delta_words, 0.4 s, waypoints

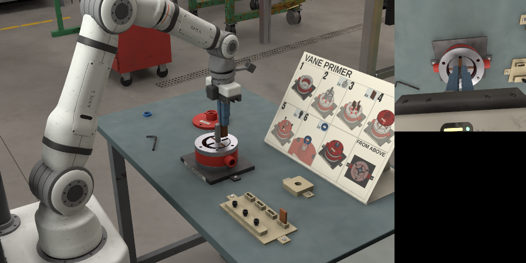R 47 648 1353, 0 100 -1, 51 -1 -86, 5. Camera 1632, -2 45 89, 100 4 0

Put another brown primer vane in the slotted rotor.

R right 1 down 3 tipaway 0 close 5
